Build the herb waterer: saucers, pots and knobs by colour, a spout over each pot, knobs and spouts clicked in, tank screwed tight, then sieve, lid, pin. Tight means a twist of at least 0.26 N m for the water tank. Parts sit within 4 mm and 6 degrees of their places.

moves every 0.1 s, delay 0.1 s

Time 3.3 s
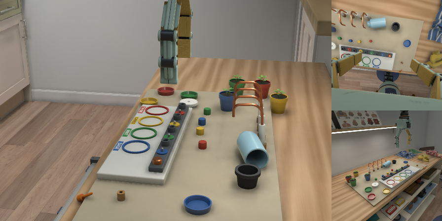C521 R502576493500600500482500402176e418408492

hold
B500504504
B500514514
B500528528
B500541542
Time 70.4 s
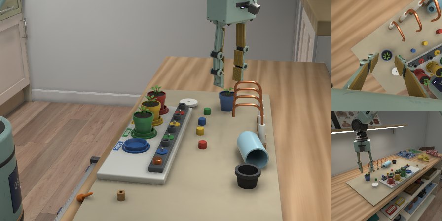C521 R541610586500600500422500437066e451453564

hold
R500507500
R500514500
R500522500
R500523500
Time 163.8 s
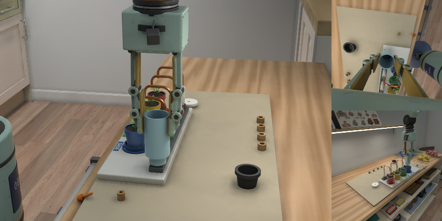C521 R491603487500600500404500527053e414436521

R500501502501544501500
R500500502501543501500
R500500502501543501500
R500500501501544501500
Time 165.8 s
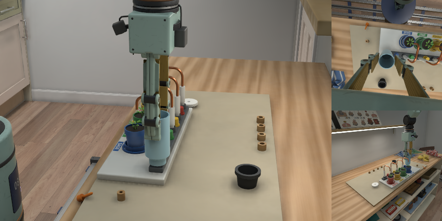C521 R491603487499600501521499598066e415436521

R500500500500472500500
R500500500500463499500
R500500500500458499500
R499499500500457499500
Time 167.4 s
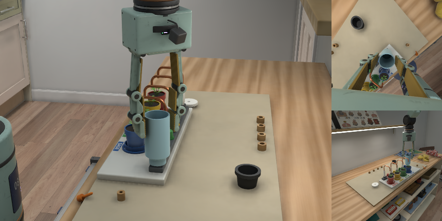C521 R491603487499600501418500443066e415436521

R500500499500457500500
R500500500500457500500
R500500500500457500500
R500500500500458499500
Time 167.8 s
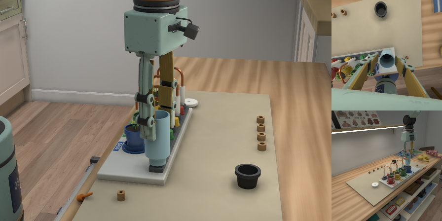C521 R491603487499600501459501409066e415436521

R500500500500458499500
R500500500500457499500
R500500500501457500500
R500500500500457500500
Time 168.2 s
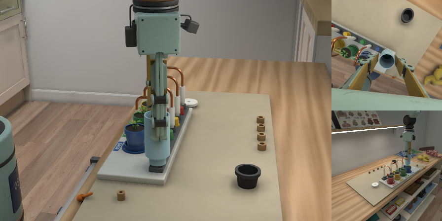C521 R491603487499600501528501404066e415436521

R500500500500458500500
R500500500500458500500
R500500500501457499500
R500500500501457499500
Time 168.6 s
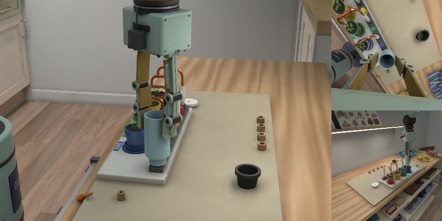C521 R491604487499600501579501438066e415436520

R499499500500458499500
R500500500500458500500
R500500500500457500500
R501501500500457500500
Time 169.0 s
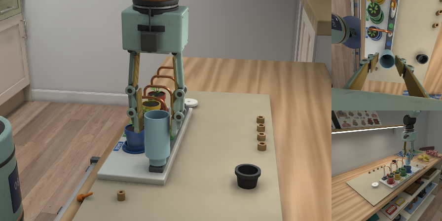C521 R491603487499600501600501495066e415436521

R500500500500457499500
R500500500501458499500
R499500500501458500500
R500500500500459500500
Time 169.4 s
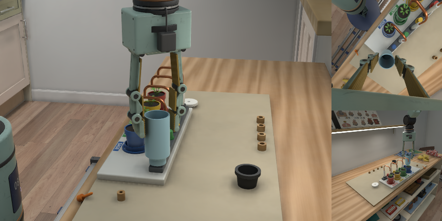C521 R491603487499600501584500554066e415436520

R500500500500468499500
R500499500500478499500
R500500500500489500500
hold
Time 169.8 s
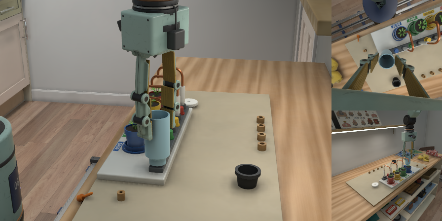C521 R491603487499600501560500580066e415436521

hold
R500500500500501500484
hold
hold
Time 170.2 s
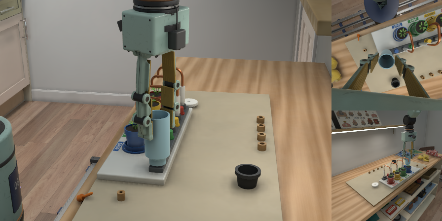C521 R491603487499600501560500580064e415436521

hold
R500500500
hold
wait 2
R500501500500507500500
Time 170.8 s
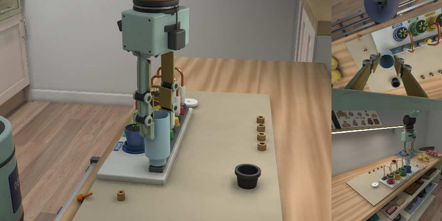C521 R491603487499600501560500580053e415436521

R500502500500517500500
R500502500500529500500
R500502500500538500500
R500502500500542501500
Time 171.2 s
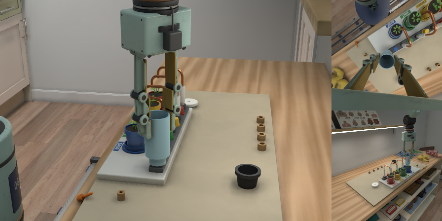C521 R491603487499600501585500552053e415436521

R500502500500543501500
R500502500500543501500
R500501500500543501500
R500501500500543501500
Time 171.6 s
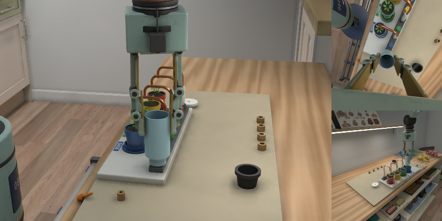C521 R491604487500600501600500493053e414436521

R499501500500543502500
R499501500500543502500
R499501500500543502500
R499501500500543502500
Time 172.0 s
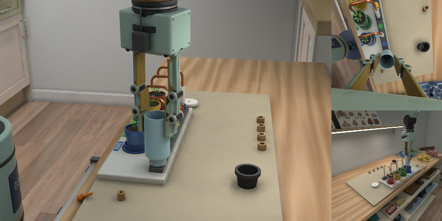C521 R491604487501600501577500436053e414435521

R499501500500543502500
R499501500501543502500
R498501500501543502500
R498501500501542501500
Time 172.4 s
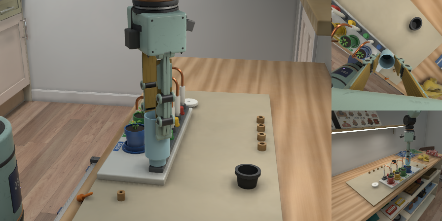C521 R491604487500600500524500403053e414436521

R498501500501542501500
R498501501501543501500
R498501501501543501500
R498501501501543501500
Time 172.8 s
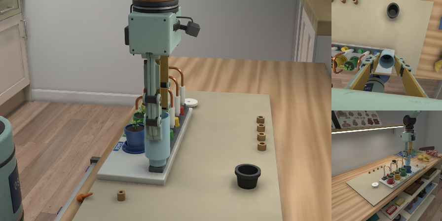C521 R491604487500600500464500407053e415436521

R498501501501543501500
R498500501501543501500
R498500501501543501500
R499500501501542501500
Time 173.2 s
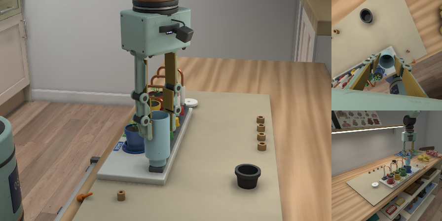C521 R491604487500600500416500446053e415436521

R499500502501542501500
R499500502501543501500
R499500502501543501500
R499500502501543501500
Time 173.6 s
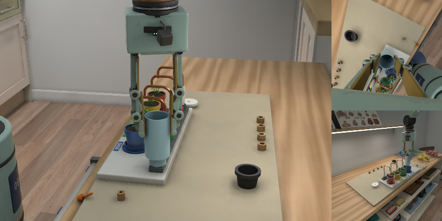C521 R491604487500600500400500505053e415436521

R499500502501543501500
R500500502501542501500
R500500502501542501500
R500500502501543501500
